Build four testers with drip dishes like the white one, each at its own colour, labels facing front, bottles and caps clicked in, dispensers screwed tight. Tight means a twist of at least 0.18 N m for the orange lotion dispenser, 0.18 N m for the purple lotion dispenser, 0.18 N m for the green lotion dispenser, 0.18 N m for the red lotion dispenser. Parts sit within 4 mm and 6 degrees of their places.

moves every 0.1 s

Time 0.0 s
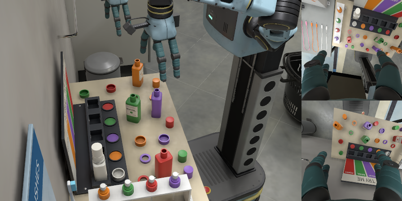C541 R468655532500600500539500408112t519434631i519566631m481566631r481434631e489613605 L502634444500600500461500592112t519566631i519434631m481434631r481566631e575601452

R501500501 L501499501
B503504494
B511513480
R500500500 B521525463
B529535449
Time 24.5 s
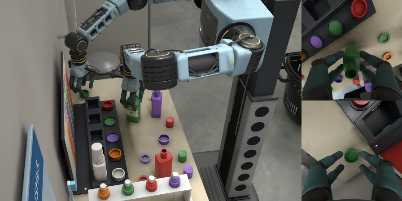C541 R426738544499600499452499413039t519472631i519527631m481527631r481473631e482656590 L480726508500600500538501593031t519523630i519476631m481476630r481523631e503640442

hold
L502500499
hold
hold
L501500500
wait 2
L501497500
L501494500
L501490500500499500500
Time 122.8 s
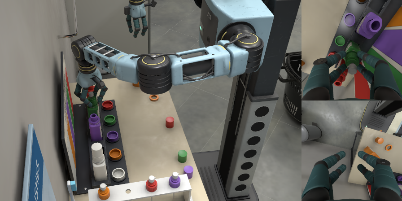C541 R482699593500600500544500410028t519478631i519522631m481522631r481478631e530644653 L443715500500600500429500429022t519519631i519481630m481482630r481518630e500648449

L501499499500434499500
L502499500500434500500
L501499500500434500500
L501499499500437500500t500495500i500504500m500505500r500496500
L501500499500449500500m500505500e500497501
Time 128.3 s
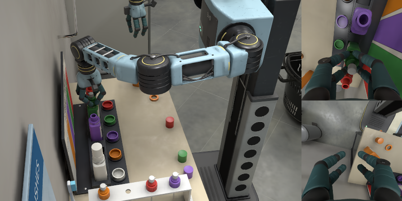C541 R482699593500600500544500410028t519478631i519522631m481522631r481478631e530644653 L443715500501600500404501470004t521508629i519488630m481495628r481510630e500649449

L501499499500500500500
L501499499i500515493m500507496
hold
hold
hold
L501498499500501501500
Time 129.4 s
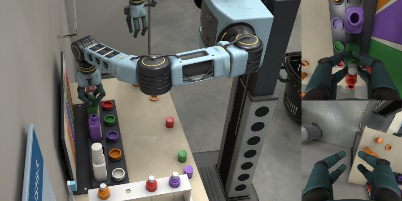C541 R482699593500600500544500410028t519478631i519522631m481522631r481478631e530644653 L443715500500600500402500481003t521507629i519488630m481497628r481509629e500649449

L501499499500495500500
hold
hold
hold
hold
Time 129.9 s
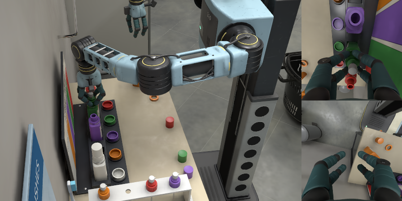C541 R482699593500600500544500410028t519478631i519522631m481522631r481478631e530644653 L443715499500600500403500476004t521508629i519488630m481496628r481509629e500649449

L502499500500496500500t497493496i500518492m500511494r500485493
L502499500500491500500t498490495i500522489m500515491r500481490
L501499499500489501500t498497498i500512494m500505496r500492495
L501499499500490501500t498513501i500492500m500485502r500512501
Lt498525502i500478501m500470503r500526502
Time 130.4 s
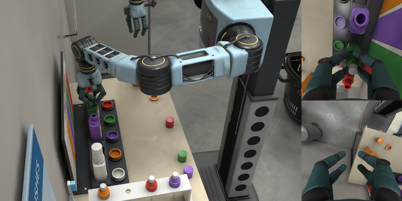C541 R482699593500600500544500410028t519478631i519522631m481522631r481478631e530644653 L443715500500600500406500465006t521511629i519489629m481494628r481508629e500649449

L502500499500497500500t498526502i500474501m500468503r500529502
L501501499t498522501i500481501m500478502r500526501
Lt497513499i500491500m500490500
L501501499500502500500t499502500m500497500r500504500
L501501499500504500500t500497500r500498500
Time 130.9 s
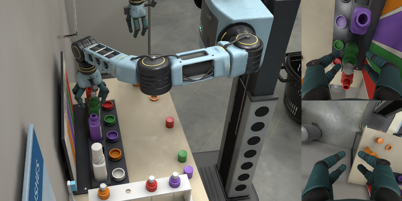C541 R482699593500600500544500410028t519478631i519522631m481522631r481478631e530644653 L443716500500600500407500463058t518540631i519465631m481465631r481539631e500649449

L502501499500507500500r500496500
L501502499500509500500t500497500
L501502499500510500500
L501503499500511500500
L501502499500509500500
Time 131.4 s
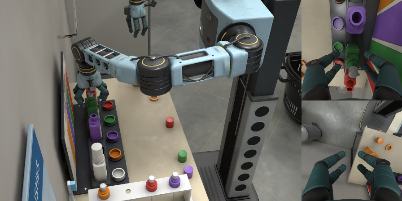C541 R482699593500600500544500410028t519478631i519522631m481522631r481478631e530644653 L443717499500600500403500476054t519535631i519465631m481465631r481536631e500650449

L501502499500506500500
L501507499
L502513500i500501500m500501500
L502516499501501501500t500491499i500513498m500513498r500487498
L501514499t500495500i500505500m500505500r500495500
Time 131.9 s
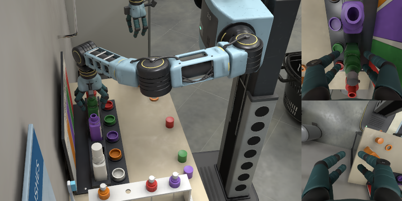C541 R482699593500600500544500410028t519478631i519522631m481522631r481478631e530644653 L443721500500600500402500482050t518533631i519467631m481467631r481534631e500652450

L501509499t500488500i500512500m500512500r500488500
L501505499500500500500t500494501i500505501m500505501r500494501
Lt500489497i500518495m500518495r500482495
Lt500479492i500533486m500532486r500468486
Lt500469485i500545473m500544473r500455473
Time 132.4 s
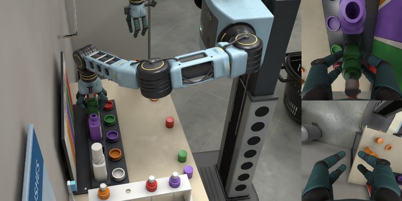C541 R482699593500600500544500410028t519478631i519522631m481522631r481478631e530644653 L443724500500600500402500482034t519525631i519475631m481476631r481525631e500653450

Li500545473m500544473r500456473
Lt500471486i500545472
hold
L501502499
L501504499
L501506499
L501508499
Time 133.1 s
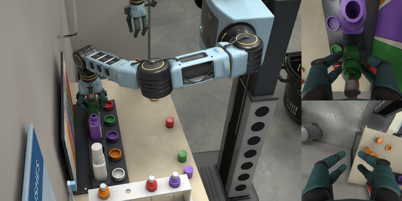C541 R482699593500600500544500410028t519478631i519522631m481522631r481478631e530644653 L443724500500600500402500482031t519523630i519476630m481477630r481523630e500653450

L501511499
L501513499
L501515499
L502517499
L502519499
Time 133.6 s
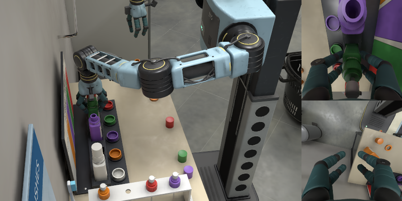C541 R483699593499600500544500410028t519478631i519522631m481522631r481478631e530644653 L443724500499600501402499482031t519524629i519477630m481478630r481524630e500654451

L499501499500500500500i500543474
L500501499
hold
hold
hold
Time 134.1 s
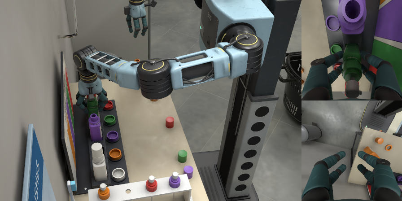C541 R482699593500600500544500410028t519478631i519522631m481522631r481478631e530644653 L443724500500600501402500482031t519524629i519477630m481478630r481524630e500653450

hold
L501502499t499473488i500540477m500539477r500459477
L501503499499500500500t500487496i500520493m500520493r500480493
L501502499t500501500i500499500m500499500r500501500
Lt500503500i500498500m500498500r500503500
L502501499500500500500t500504500i500496500m500496500r500504500
L502499499
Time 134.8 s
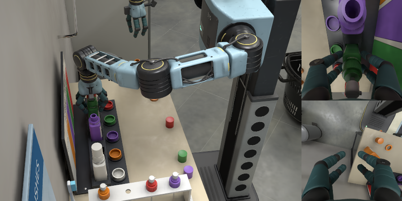C541 R482699593500600500544500410028t519478631i519522631m481522631r481478631e530644653 L443725500500600500402500482038t519527629i519473630m481474630r481527630e500653450

L501494499
L501486500i500498500m500497500r500502500
L501476500t500501501i500498501m500497501
L501467500t500502501i500498501m500497501r500502501
R501500499 L502460499i500498501r500502501
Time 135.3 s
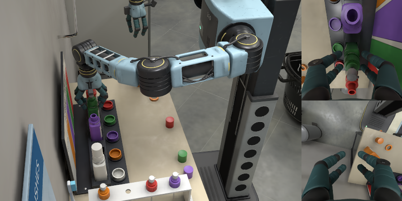C541 R482699593500600500544500410028t519478631i519522631m481522631r481478631e530644653 L443717500500600500402500482044t519530630i519470630m481470631r481530630e500650449

L504457497t499496501i500504501m500504501r500496501
L509458489500497500500m500505500
L517461480500494500500i500505500m500505500r500495500
L530468465500491499500t500495500i500505500m500505500r500495500
L541475452500488499500t500496499i500506499m500506499r500494499
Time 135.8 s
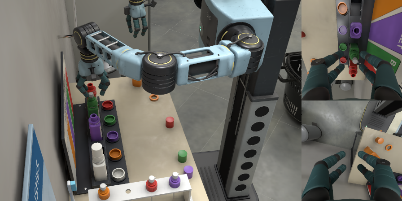C541 R482699593500600500544500410028t519478631i519522631m481522631r481478631e530644653 L448699493499600500403499476035t518525631i519475631m481475631r481526631e504642439

L549482443500485499500t500486496i500522493m500521493r500478493
L552488439500484499500t500494499i500509498m500509498r500491498
L552493438500484499500t500486496i500521492m500521492r500479492
L552497438500484498500t500506502i500490503m500490503r500510503
L553500439499483498500
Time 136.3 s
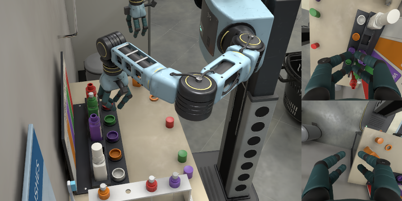C541 R482699593500600500544500410028t519478631i519522631m481522631r481478631e530644653 L470693466499600500411499454004t518512628i519493627m481492627r481508627e526640413

L553502439499483498500
L553504439499484499500t500504501r500507502
L553506439500484499500
L553508439500484499500
L552509439500484498500
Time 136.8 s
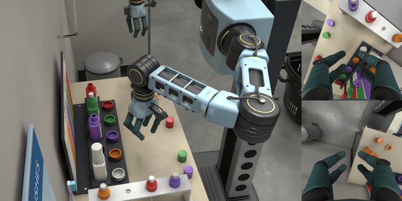C541 R482699592500600500544500410028t519478631i519522631m481522631r481478631e530644653 L493695438499600500426499433028t518522631i519478631m481478631r481522631e561645401

L551510440499484498500
Re499499500 L549511444499485499500e565511511
L541512454499487499500e552509513
L530513466499490499500e535507511
L518515480e519503507
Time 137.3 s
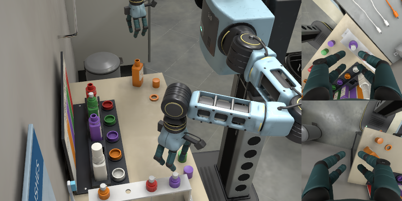C541 R482699592500600500544500410028t519478631i519522631m481522631r481478631e530644653 L513700415500600500442500418028t518522631i519478631m481478631r481522631e588649405

L509515491
L503512498
L501508500
hold
hold
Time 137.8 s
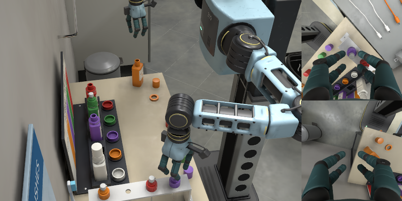C541 R482699592500600500544500410028t519478631i519522631m481522631r481478631e530644653 L514705413500600499444500417028t518522631i519478631m481478631r481522631e590649406

hold
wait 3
L501500501
L501500502
hold
L501499501
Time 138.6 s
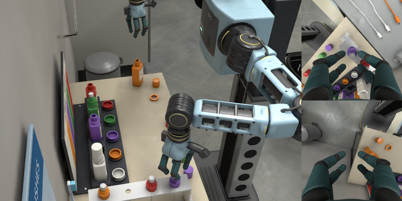C541 R482699592500600500544500410028t519478631i519522631m481522631r481478631e530644653 L514705413500600499444500417028t518522631i519478631m481478631r481522631e590649406

hold
hold
L501505500
L501513500
L501525501
L501534501t500499500r500499500
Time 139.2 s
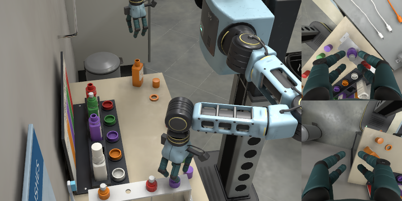C541 R482699592500600500544500410028t519478631i519522631m481522631r481478631e530644653 L514708413501600499444500417028t518522631i519478631m481478631r481522631e590649406

L502531501t500497499i500505499m500505499r500494498
L502522500501500501500t500496500i500504500m500504500r500495500
L502511500t500496500i500504500r500496500
L501505501t500497501i500504501m500503501r500497501
Lt500496500i500504500m500504500r500496500
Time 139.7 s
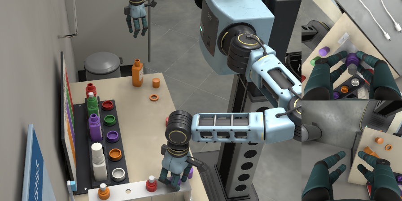C541 R482699592500600500544500410028t519478631i519522631m481522631r481478631e530644653 L515719413500600500444500417019t518517631i519483631m481482631r481517631e589648405

Lt500496500i500504500m500504500r500495500
Lt500495500i500505500m500505500r500495500
L501499500t500496500i500505500m500504500r500496500
Lt500499500i500501500m500501500r500499500
Lt500497498i500507497m500506497r500493497
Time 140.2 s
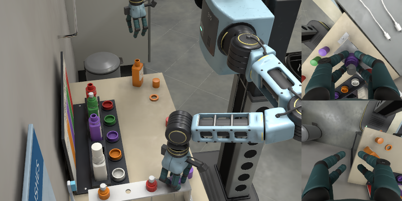C541 R482699592500600500544500410028t519478631i519522631m481522631r481478631e530644653 L514719413500600500444500417011t518513631i519486632m481486631r481513632e589648405

Lt500493496i500513494m500512494r500487494
L501497500t500490495i500516492m500516493r500483492
L501491500i500514493m500514494r500485493
L501481501t500492497i500514494e504505502
L501471501
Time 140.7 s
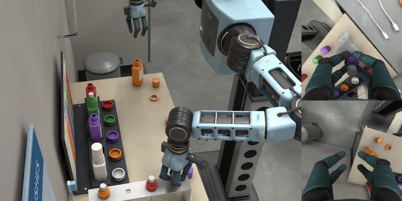C541 R482699592500600500544500410028t519478631i519522631m481522631r481478631e530644653 L514715413500600500444500417005t519511629i519489630m481489630r481511630e590648406

L501463500
L501458500
L501456501
L500458501
L496462505500497500500
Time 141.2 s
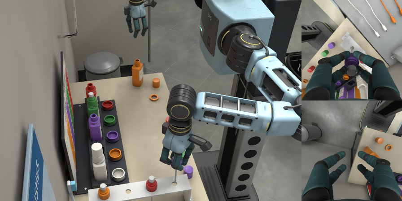C541 R482699592500600500544500410028t519478631i519522631m481522631r481478631e530644653 L514696413500600500444500417005t519510629i519489630m481489630r481511630e591649406

L488468512500494500500
L476473524500489500500
L463479536500484499500
L453483545500479499500
L448486550500477500500
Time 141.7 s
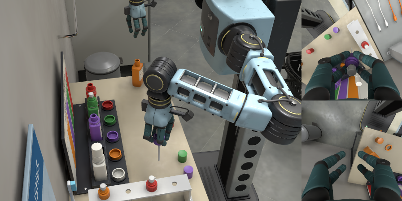C541 R482699592500600500544500410028t519478631i519522631m481522631r481478631e530644653 L500686427501600499464500407005t519510629i519489630m481489630r481511630e573645402

L446488552500476501500
L447490553501476501500e428484509
L447493553501475501500
L447494552500475501500
L446496552500475501500
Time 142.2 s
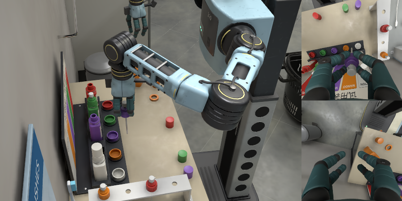C541 R482699592500600500544500410028t519478631i519522631m481522631r481478631e530644653 L475682451501600499502499400005t519510629i519489630m481489630r481511630e539639407

L445498552501476501500
L446501552501476502500
L448502550500477502500
L455505544500479502500
L465507534500483502500
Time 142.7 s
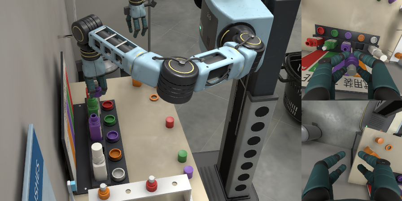C541 R482699593500600500544500410028t519478631i519522631m481522631r481478631e530644653 L452683474501600499537499407005t519510629i519489630m481489630r481511630e513636426

L477510522501489502500
L489512510t499493498i501514494m501512495r501485493
L496512502e497501504
L500508498500499501500e499500501
L501504498
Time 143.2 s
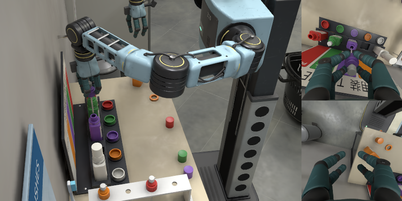C541 R482699593500600500544500410028t519478631i519522631m481522631r481478631e530644653 L447687478500600500544500410005t519511630i519489630m481489630r481510630e508637432

L501501499
hold
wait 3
L502499498
hold
hold
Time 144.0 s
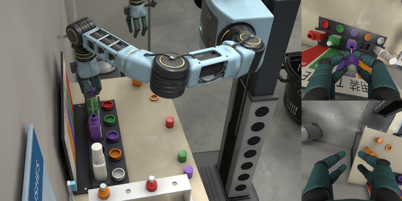C541 R482699593500600500544500410028t519478631i519522631m481522631r481478631e530644653 L447687478500600500544500410005t519511630i519489630m481489630r481510630e509637432

hold
L501503499
L501509500499500500500
L501522500
L502534500
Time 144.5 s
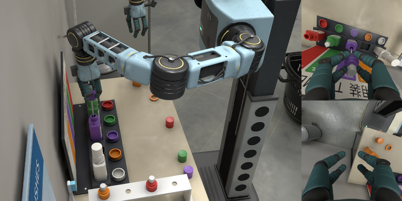C541 R482699593500600500544500410028t519478631i519522631m481522631r481478631e530644653 L447692478500600499544499410005t519511630i519489630m481489630r481510630e508638432

L502544499
L501546499
L501538499
L502526499
L502513499
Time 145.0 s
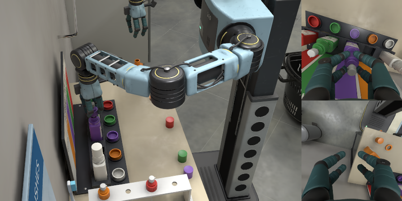C541 R482699593500600500544500410028t519478631i519522631m481522631r481478631e530644653 L447709478500600499544499410005t519511630i519489630m481489630r481510630e508646432

hold
hold
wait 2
L500501500499500500500
L500502500499500499500
L500503500
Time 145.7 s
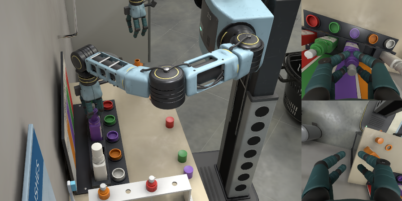C541 R482699593500600500544500410028t519478631i519522631m481522631r481478631e530644653 L447711478501600498544498410005t519511630i519489630m481489630r481510630e507646433

L501504500
L502505500
L502505500
L501504500t499492497i501514494m501512495r501485493
L501504500i501514494m501512495r501485493
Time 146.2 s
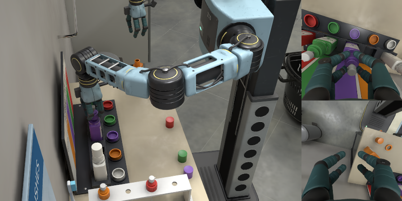C541 R482699593500600500544500410028t519478631i519522631m481522631r481478631e530644653 L447713478501600498544498410005t519510630i519489630m481489630r481510630e507647433

L501504499i501514494m501512495r501485493
L501504499i501514494m501512495r501485493
Li501514494m501512495r501485493
Li501514494m501512495r501485493
L501500499i501514494m501512495r501485493
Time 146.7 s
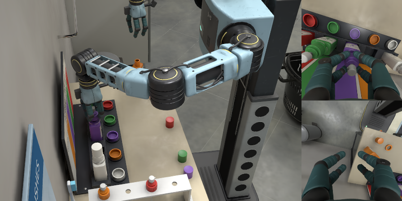C541 R482699593500600500544500410028t519478631i519522631m481522631r481478631e530644653 L447714478501600498544498410005t519510630i519489630m481489630r481510630e507648433

Li501514494m501512495r501485493
Li501514494m501512495r501485493
Li501514494m501512495r501485493
Li501514494m501512495r501485493
Li501514494m501512495r501485493
L501499500500502500500i501514494m501512495r501485493
L502498500501509501500i501514494m501512495r501485493
L503497500502520501500i501514494m501512495r501485493
L503497500502538501500i501514494m501512495r501485493
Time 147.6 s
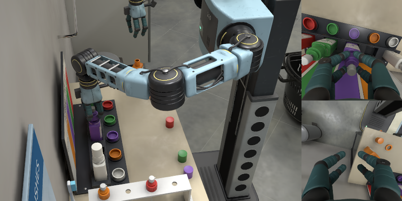C541 R482699593500600500544500410028t519478631i519522631m481522631r481478631e530644653 L447714478501600499538499407005t519510630i519489630m481489630r481510630e508648432

L502498500501553500500i501514494m501513495r501485493
L501498500500562500500i501515493m501513495r501485493
L501499500500565500500i501515494m501513495r501485494
L501499500500566500500i501515494m501513495r501485494
L502499499500566500500i501514494m501513495r501485493
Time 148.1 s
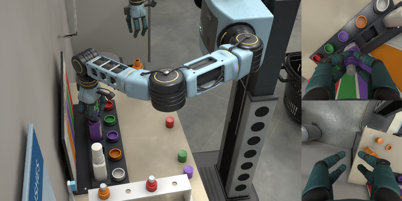C541 R482699593500600500544500410028t519478631i519522631m481522631r481478631e530644653 L447713478500600500445500417005t519510630i519489630m481489630r481510630e508648432

L502499499500566500500i501514493m501513494r501485492
L502499499500566500500i501514493m502513494r501485493
L501499500500566500500i501514493m502513494r501485493
L501499500500566500500i502514493m502513494r501485493e500497501
L501499500500566500500i502514493m502513494r502485493
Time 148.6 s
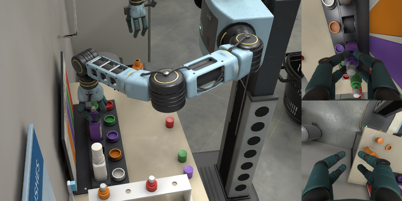C541 R482699593500600500544500410028t519478631i519522631m481522631r481478631e530643653 L447714478500600500400500505005t519510630i519489630m481489630r481510630e508649432

L501499499500563500500t499495498i501510496m501509496r501490495
L502499499500550500500t500499499i500503499m500503499r500497499
L502498499500531501500t500501500i500499500m500499500r500501500
L501498500500505501500t500503500i500497500m500497500r500503500
L501498500500481500500t500505500i500495500m500495500r500505500
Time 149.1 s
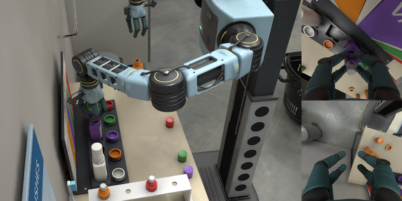C541 R482699593500600500544500410028t519478631i519522631m481522631r481478631e530643653 L447714478500600500424500565009t519512630i519487631m481487631r481513631e508648432

L501498500500459500500t500512500i500489500m500488500r500511500
L501499499500444500500t500512501i500488500m500487500r500512500
L501500499500437501500t500507501i500492500m500493500r500508500
L501500499500434500500t499500500i500502500m500501500r500498500
L502500500500434500500t500494499i500510498m500510498r500490498e498498502
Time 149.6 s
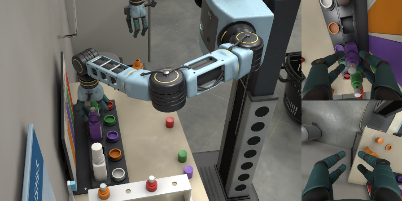C541 R482699593500600500544500410028t519478631i519522631m481522631r481478631e530643653 L447713478500600500401500488032t519524631i519476631m481476631r481523631e508648432

L502499500500434500500t500495500i500505500m500504500r500496500
L501499500500434501500t500498500i500502500m500502500r500497500
L501499499500434500500t500495499i500507498m500507498r500492498
L501500499500434500500t500498499i500503499m500503499r500497499
L501500499500434500500t500500501i500498501m500499501r500503501
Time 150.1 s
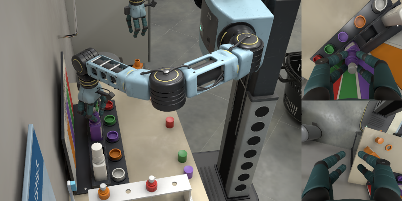C541 R482699593500600500544500410028t519478631i519522631m481522631r481478631e530644653 L447713478500600499460500408016t519517630i519485630m481485629r481514630e508648432

L501500500500434501500t500502501
L502499500500437501500t500497501i500502502m500501502r500503502
L502499499501447500500t500495500r500501500
L501500499501463500500t500495500i500505500m500505500
L501500499500490500500t500495500i500506500m500506500e498497502
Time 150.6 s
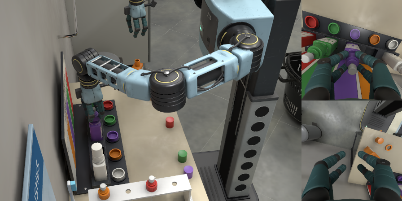C541 R482699593500600500544500410028t519478631i519522631m481522631r481478631e530644653 L447713478500600500546500411012t519514631i519486632m481484631r481518631e508649432

L501500500500516500500t500499500i500503499m500503499r500498500
L501500500500541500500t500496498i500508497m500507497r500492498
L501500499500556500500t500494497i500511495m500511495r500487496
L501500499500563500500t500492496i500512494m500513494r500487495
L502499499500565500500i500512494m500513494r500487495
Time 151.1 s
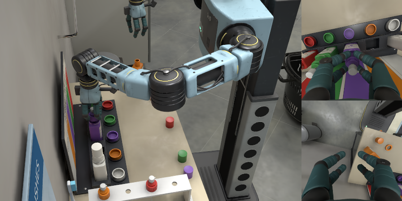C541 R482699593500600500544500410028t519478631i519522631m481522631r481478631e530644653 L447714478500600500489500401004t519511630i519491630m481489630r481514630e508648432

L502499499500566500500t500493497i500512494m500513494r500487495
L501499500500566500500
L501499500500566500500
L501499500500566500500t499493497
L501499499500566500500e498497502
